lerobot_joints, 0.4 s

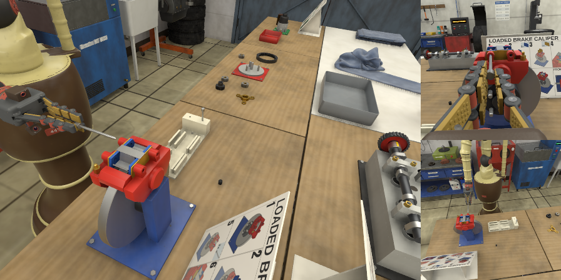R joints 23 -9 77 104 -47 -84 6, 554 -1 267, 92 40 -1, 40 -92 0, 10. Torso joints 255. Base. Camera 1060 -91 605, -51 56 -65, 69 72 7
{"j1.pos": 22.9, "j2.pos": -9.0, "j3.pos": 76.9, "j4.pos": 103.6, "j5.pos": -47.0, "j6.pos": -83.8, "j7.pos": 6.4, "grip.pos": 8, "t1.pos": 255.3, "forward.pos": 0.0, "left.pos": 0.0, "turn_left.pos": 0.0}

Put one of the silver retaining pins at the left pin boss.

{"j1.pos": 21.6, "j2.pos": -7.9, "j3.pos": 76.8, "j4.pos": 102.2, "j5.pos": -45.8, "j6.pos": -83.3, "j7.pos": 6.5, "grip.pos": 0, "t1.pos": 255.3, "forward.pos": -0.1, "left.pos": -0.1, "turn_left.pos": 0.0}
